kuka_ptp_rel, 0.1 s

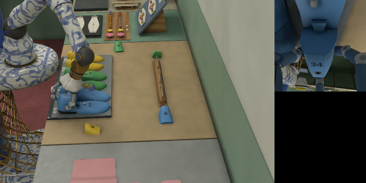R joints 32 42 -21 92 -3 70 71, 296 -345 67, -46 10 -88, -46 -88 14, 52, tips 0 -37 146, 32 17 146, -25 13 145. Torso joints 489. Base. Camera 566 -1792 1078, 3 83 -56, 100 -4 -2

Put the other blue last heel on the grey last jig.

PTP_REL {A1 0.40, A2 -0.70, A3 0.21, A4 1.30, A5 0.58, A6 -1.96, A7 -0.31}
GRIP(37.9)
